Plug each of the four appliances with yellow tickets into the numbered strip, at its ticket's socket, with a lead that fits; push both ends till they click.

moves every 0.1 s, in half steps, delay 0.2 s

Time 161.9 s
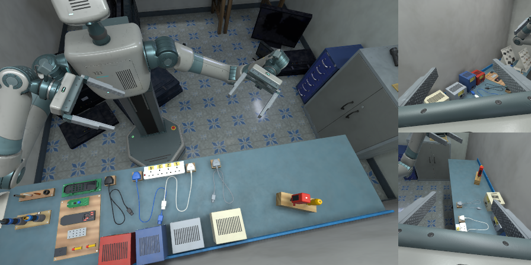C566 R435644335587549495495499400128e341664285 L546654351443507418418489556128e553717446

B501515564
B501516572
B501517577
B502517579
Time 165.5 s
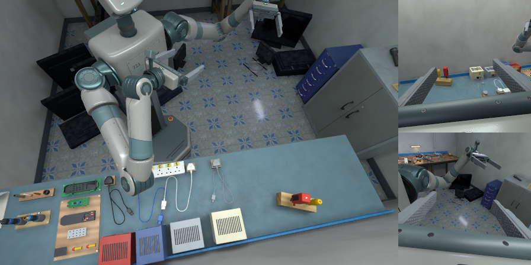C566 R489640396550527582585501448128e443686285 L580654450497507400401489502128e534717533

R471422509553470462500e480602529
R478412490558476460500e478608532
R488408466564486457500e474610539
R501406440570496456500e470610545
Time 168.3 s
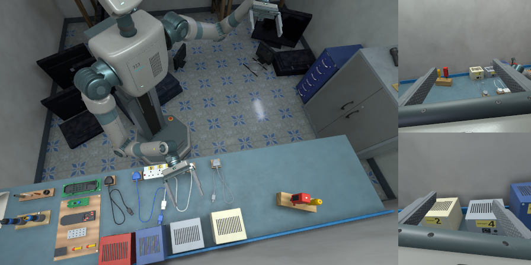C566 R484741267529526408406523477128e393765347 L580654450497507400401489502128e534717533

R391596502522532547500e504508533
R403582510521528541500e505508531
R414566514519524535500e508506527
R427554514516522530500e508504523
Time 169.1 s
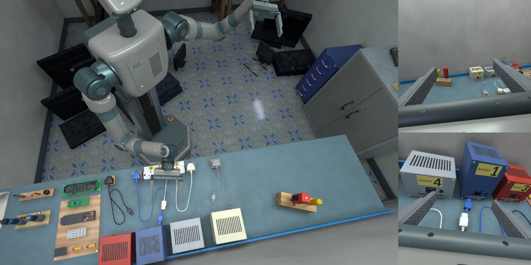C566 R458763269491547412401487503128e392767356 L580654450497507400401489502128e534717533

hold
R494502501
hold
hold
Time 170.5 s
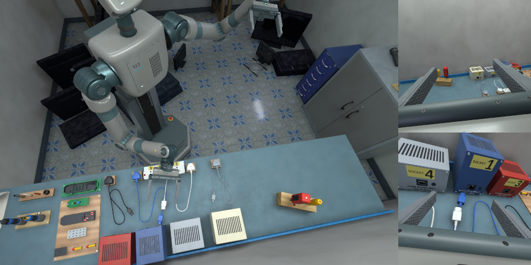C566 R455765270486549414402482506128e392767357 L580654450497507400401489502128e534717533

R497518499499500498460
R496538495499500498460
R495556494499500498460
R495568494500500500469
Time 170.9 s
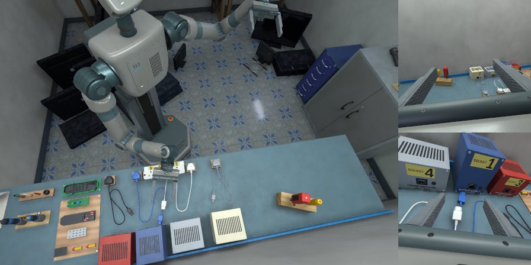C566 R455767270486548414402483506077e391767357 L580654450497507400401489502128e534717533

R496574495
R496570497
R497562499
R497550499
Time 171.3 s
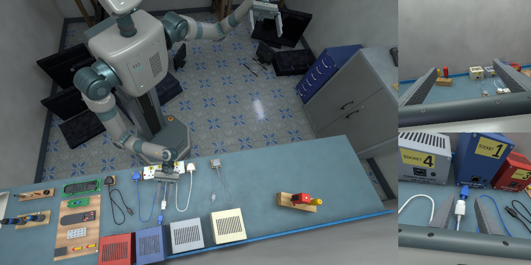C566 R455779269486548413402482506046e388767359 L580654450497507400401489502128e534717533

R497538499
R497522499
hold
R498502501
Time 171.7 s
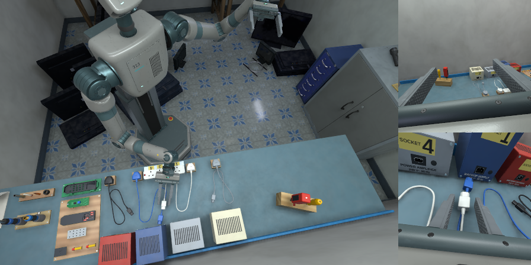C566 R455786269486548413402482506046e387767360 L580654450497507400401489502128e534717533

hold
R498500501500500500460
R498500501500500500460
R497500499500500500471
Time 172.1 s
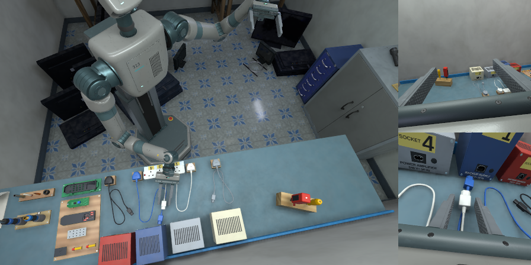C566 R455786269486548414402482506029e387767360 L580654450497507400401489502128e534717533

R497498499
hold
hold
hold
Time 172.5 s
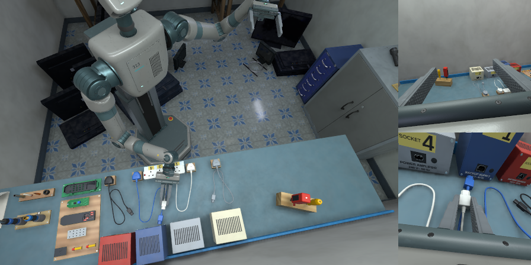C566 R455786269486548414402482506026e387767360 L580654450497507400401489502128e534717533

hold
R498488501
R500476500
R508456503
R523438507501498497500
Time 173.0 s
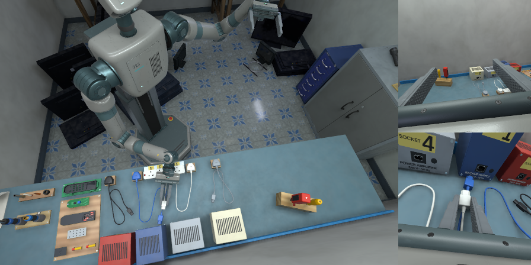C566 R455786269486548414402482506026e387767360 L580654450497507400401489502128e534717533

R551432516503496496500
R582432524504494494500
R609442531503492492500
R625452532503490492500
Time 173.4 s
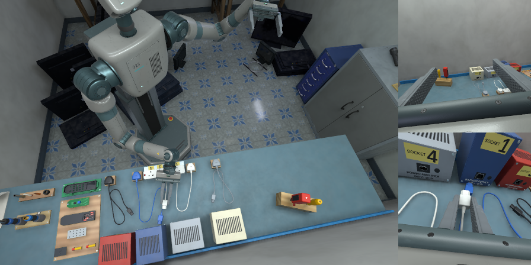C566 R460777270488549414401484504026e394767359 L580654450497507400401489502128e534717533

R635468534503490492500
R641480533503490492500
R643492533504490489500
R642500531504490489500
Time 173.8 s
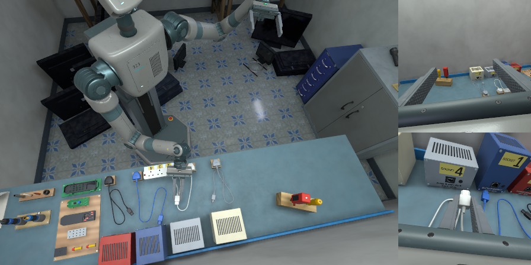C566 R480770276494551414401487499026e411765359 L580654450497507400401489502128e534717533

R642506531504488489500
R643510528505488491500
R644512526505488491500
R641514518505488491500
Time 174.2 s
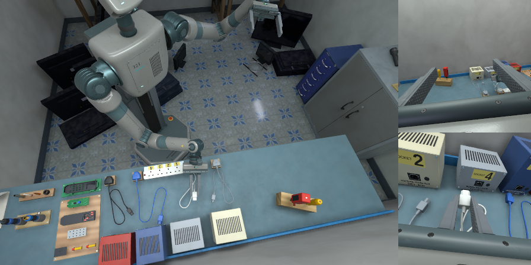C566 R504770281501553415400492494026e427761360 L580654450497507400401489502128e534717533

R623520500505490491500
R602524481505490491500
R573526462
R550526446502494495500
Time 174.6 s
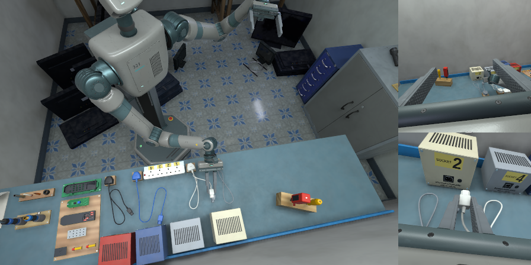C566 R526773283508554416401496489026e441755359 L580654450497507400401489502128e534717533

R531524439
R520522438
R510516447501498497500
R506510460
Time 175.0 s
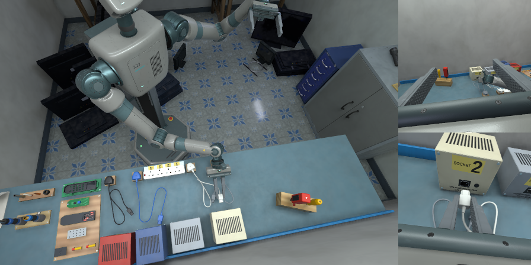C566 R535778273511555417401499486026e446751353 L580654450497507400401489502128e534717533

R502504475
hold
hold
R497498499
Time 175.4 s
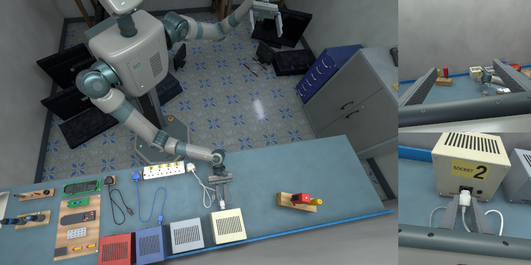C566 R536779268512555418401500485026e447749349 L580654450497507400401489502128e534717533

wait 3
R497498499
R498500496
R498500492499498498500
R499498487
R499498487
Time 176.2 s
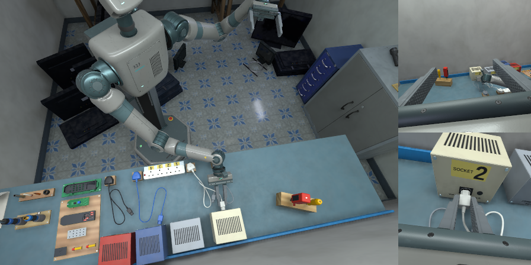C566 R536779267513555417401500485026e447749349 L580654450497507400401489502128e534717533

R499498487500500500500
R500498485
R500498482
R501498478
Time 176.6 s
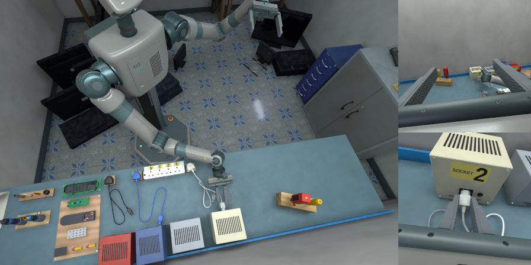C566 R536779267513555418401500484026e447749348 L580654450497507400401489502128e534717533

R502498475
R501498479
R501498479
R502498475
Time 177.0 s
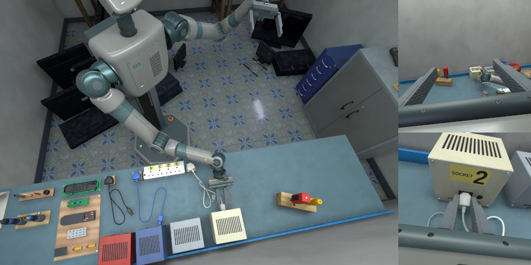C566 R537779265513556418401500485026e448748347 L580654450497507400401489502128e534717533

R503498472
R504498470
R502498475
hold
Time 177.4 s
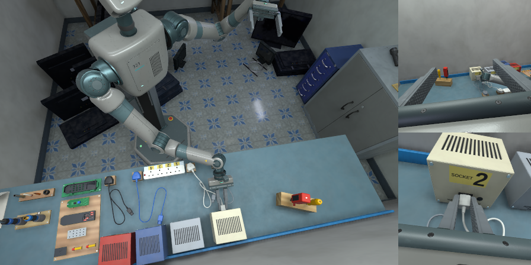C566 R537779263512556418401500485026e448747346 L580654450497507400401489502128e534717533

hold
hold
R502498481
R500498487
R499498494500500500500
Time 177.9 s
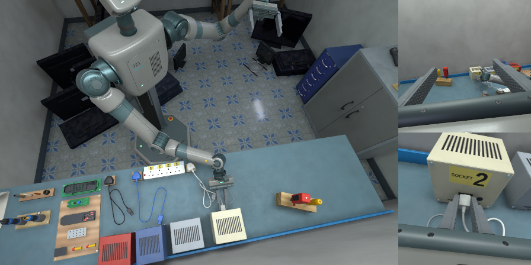C566 R537779263512556418401500485026e448747346 L580654450497507400401489502128e534717533

R497498499500500500514
R497498499
R497498499
hold
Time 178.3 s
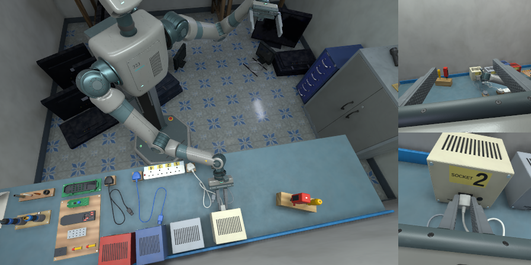C566 R537779263512556418401500485039e448747346 L580654449497507400401489502128e534717532

hold
hold
hold
hold
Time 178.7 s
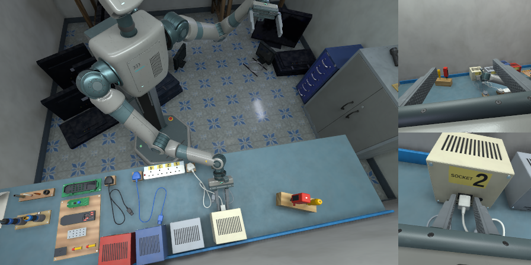C566 R537779263512556418401500485040e448747346 L580654450497507400401489502128e534717533

hold
hold
hold
hold
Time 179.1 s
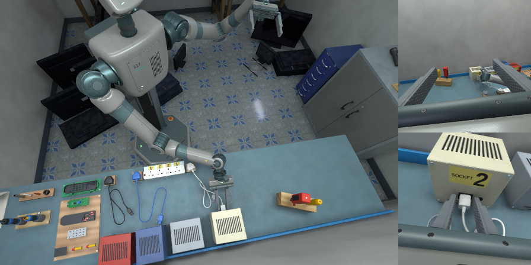C566 R537779263512556418401500485040e448747346 L580654450497507400401489502128e534717533

R496490506e504500509
R494478511e503502512
R483464517e496508515
R466454518500502500507
R435462508500506500500
R408474497500508500500
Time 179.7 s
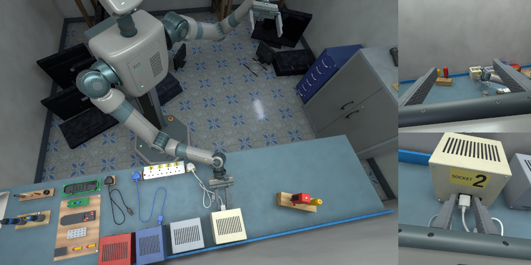C566 R536776265513556418401500485040e447749348 L580654450497507400401489502128e534717533

R381488482498512501500
R363496476498514501500
R352500472498514501500
R350500471497514499500
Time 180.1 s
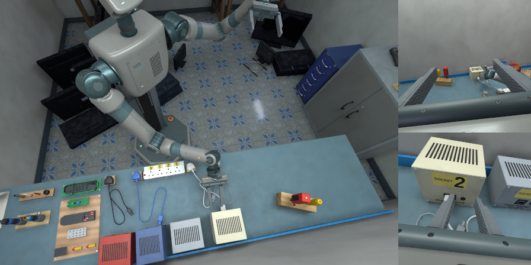C566 R522772265509556418401500489047e436755349 L580654450497507400401489502128e534717533

R348500472499514498500
R348500472498514501500
R348498472498516501500e409526505
R350500471498516501500e410522506
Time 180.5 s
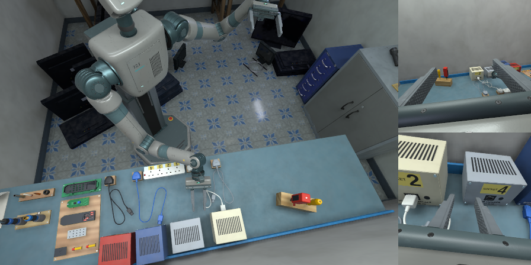C566 R498772260503555417400500496047e419761348 L580654450497507400401489502128e534717533

R350500471500516500500
R350500471500514500500
R358504474498514501500
R373510478498512501500
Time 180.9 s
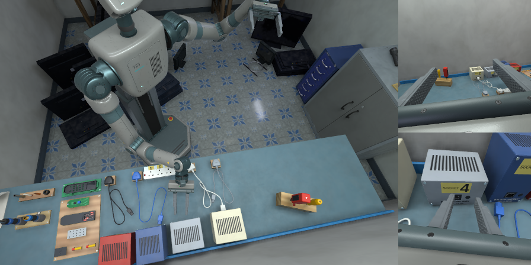C566 R474772255496555417400500504047e404764349 L580654450497507400401489502128e534717533

R401528482498510501500
R432546487
R462552494500504500500
R481544498
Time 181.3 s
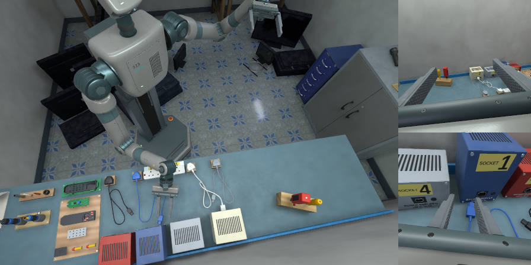C566 R455775251491554417401500510047e391765350 L580654450497507400401489502128e534717533

R493526499
R496514500
hold
hold
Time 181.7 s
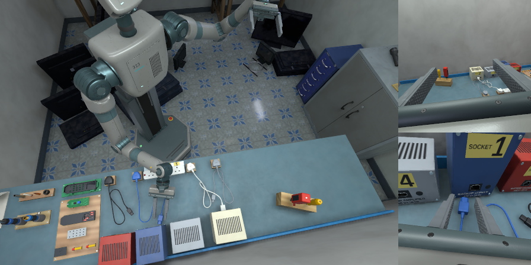C566 R452781251490554417401500512047e389766351 L580654450497507400401489502128e534717533

hold
R497504499
R497510499500502500500
R497520499
R499528498
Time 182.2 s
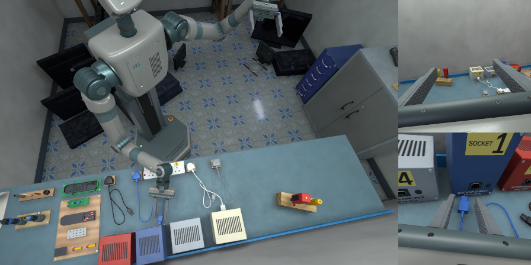C566 R452782251490554417401500512047e389766351 L580654450497507400401489502128e534717533

R499528498500502500500
R498524501
hold
R498508501
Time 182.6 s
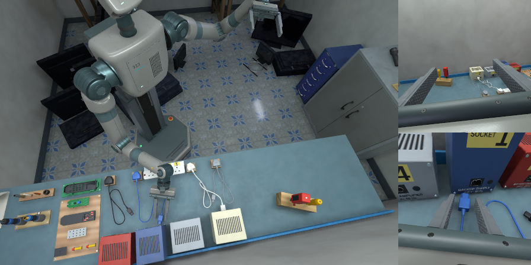C566 R452786251489554417401500513047e389766352 L580654450497507400401489502128e534717533

hold
hold
hold
R497498499500500500460
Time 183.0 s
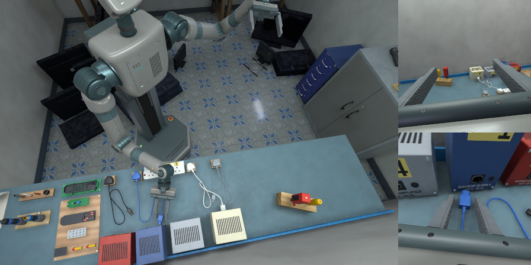C566 R452788251489554417401500513047e389766352 L580654450497507400401489502128e534717533

R497498499500500500460
R497498499500500500461
hold
hold
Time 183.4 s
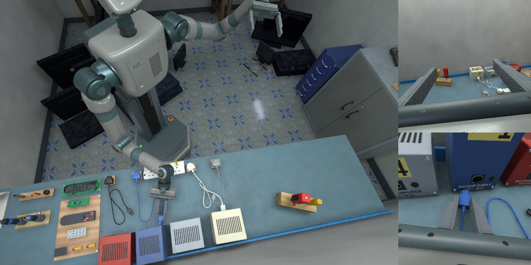C566 R452788251489554417401499513026e389766352 L580654450497507400401489502128e534717533

hold
R498492501
R496482502
R494466501499496498500e496500500
R489456501499492498500
R479458503500484500500
R472466506500476500500
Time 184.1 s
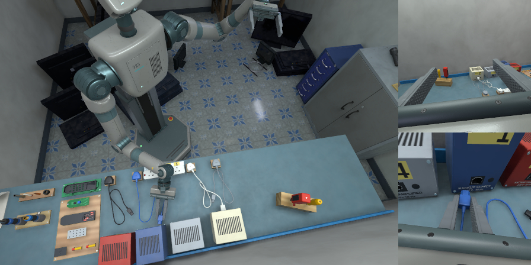C566 R452785251490554417401500512026e388766352 L580654450497507400401489502128e534717533

R464478508500468500500
R463486506500464500500
R467492500500466500500
R473496490500472500500
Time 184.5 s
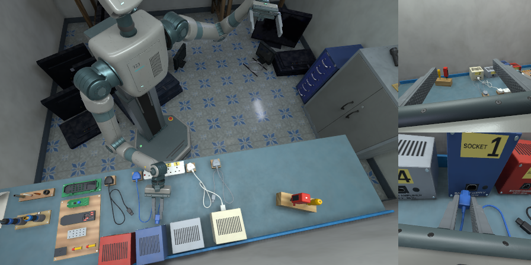C566 R448780252501554416400500499026e374764351 L580654450497507400401489502128e534717533

R483498483500480500500
R493498481
R498498486
hold
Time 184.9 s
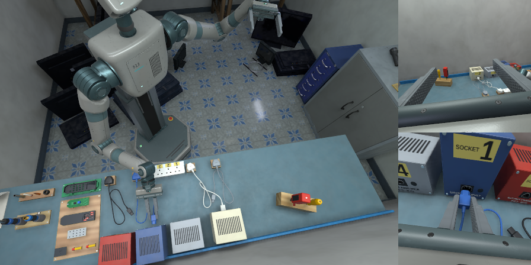C566 R444779250513554417401500484026e362760347 L580654450497507400401489502128e534717533

hold
hold
R497498499
R496498497499500498500
hold
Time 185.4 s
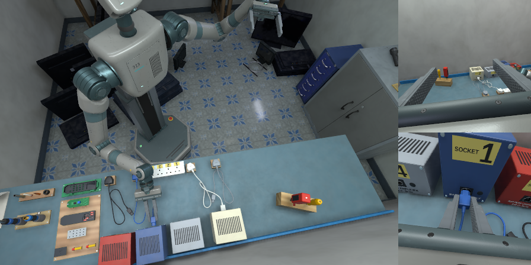C566 R444779249514554417401500483026e362760346 L580654450497507400401489502128e534717533

R497500493
R498500490
R499498487
R499498487
R500498487
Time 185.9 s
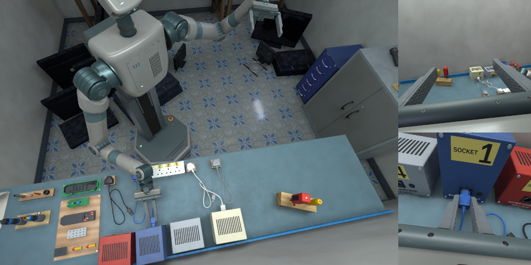C566 R444779248515554417401500483026e362760345 L580654450497507400401489502128e534717533

R500498485
R500498482
R500498482
R501498484
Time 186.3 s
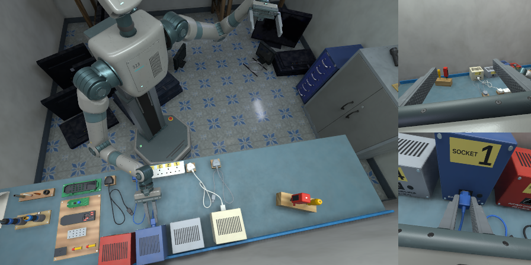C566 R444779246514554417401500483026e363759344 L580654450497507400401489502128e534717533

R500498482
R501498478
R502498477
R501498478
